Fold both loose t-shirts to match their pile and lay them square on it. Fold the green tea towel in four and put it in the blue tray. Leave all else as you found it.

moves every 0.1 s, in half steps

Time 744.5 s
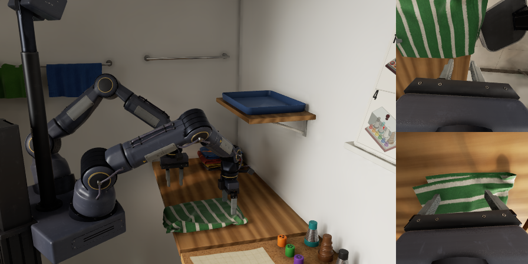C516 R525675593500600500522500402108e491573537 L470653601500600500402500478040e404552613

hold
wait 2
R498500502
R498502502
R496502500
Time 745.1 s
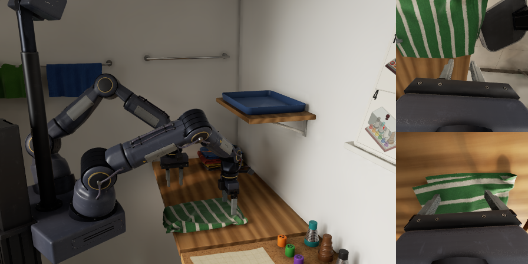C516 R525676593500600500522500402108e491573537 L470653601500600500402500478040e404552613

R496502500
R498502500
R498502500
hold
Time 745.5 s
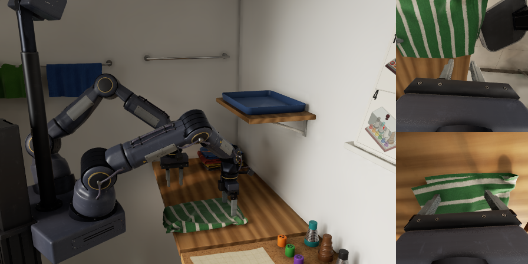C516 R525676593500600500522500402108e491574537 L470653601500600500402500478040e404552613

R498500500
R498502500
hold
hold
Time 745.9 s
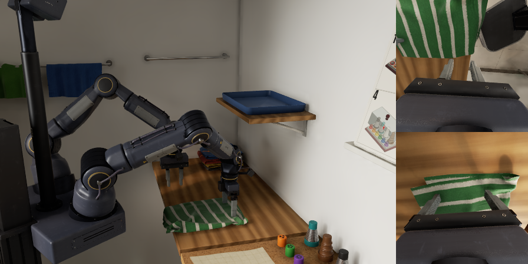C516 R525677593500600500522500402108e491574537 L470653601500600500402500478040e404552613

hold
R496498500
R496500500
R498502500
R498502500
R498502500
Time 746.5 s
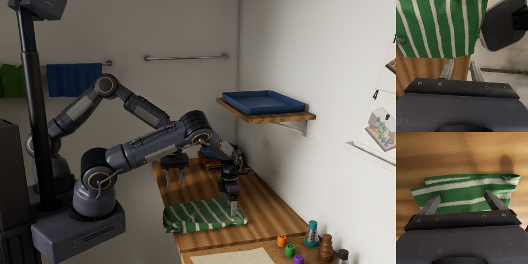C516 R525678593500600500522500402108e491574538 L470653601500600500402500478040e404552613

hold
R496502500
hold
R500502500
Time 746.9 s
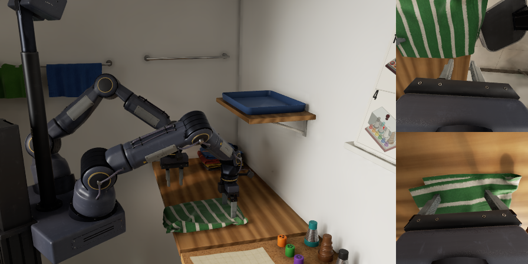C516 R525679593500600500522500402108e491575538 L470653601500600500402500478040e404552613

R506502503
R512502503
R516502504
R522502504
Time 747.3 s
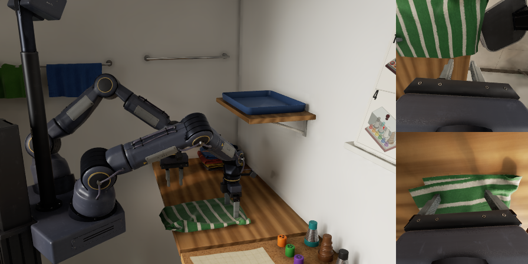C516 R528679594500600500522500402108e492577538 L469653601500600500402500478040e404552613

R525502507
R525502507
R524502504
R524502504
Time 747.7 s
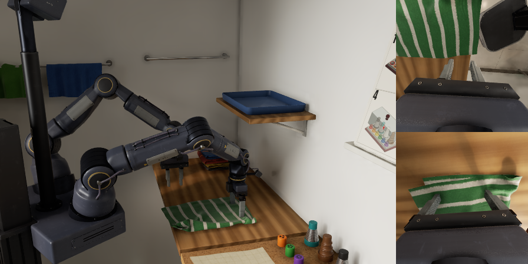C516 R534679595500600500522500402108e493580540 L470653601500600500402500478040e404552613

R524502504
R526502505
R524502504
R520500504
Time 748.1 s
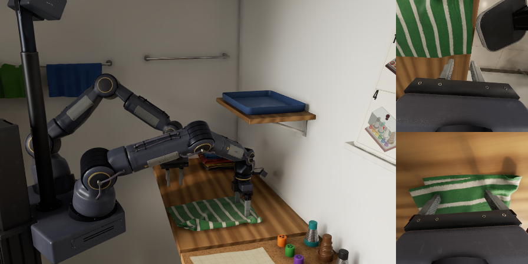C516 R540679596500600500522500402108e493584543 L470653601500600500402500478040e404552613

R514502503
R508502503
hold
R500502500
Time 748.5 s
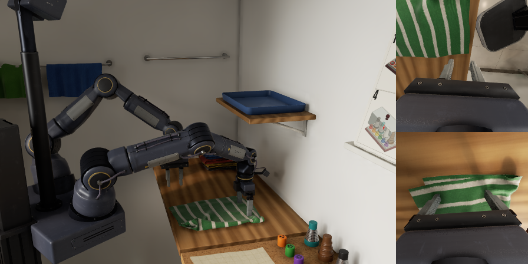C516 R541679597500600500522500402108e494586544 L470653601500600500402500478040e404552613

hold
hold
R498488500500502500497 L498506502
R496472500500504500492 L500512502
R496462504500508498495 L500518504
